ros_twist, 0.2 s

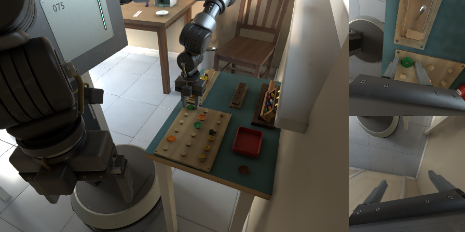R 480 -369 272, 0 0 -100, 88 47 0, 110. L 393 182 19, 0 0 -100, 100 7 0, 43. Camera 696 -455 588, -39 64 -66, 88 48 -5

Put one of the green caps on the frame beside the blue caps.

right_twist: {linear: {x: 0.000, y: 0.000, z: 0.000}, angular: {x: 0.00, y: 0.00, z: 0.00}}
right_gripper: {position: 0.110}
left_twist: {linear: {x: 0.001, y: 0.002, z: -0.006}, angular: {x: 0.00, y: 0.00, z: 0.00}}
left_gripper: {position: 0.043}
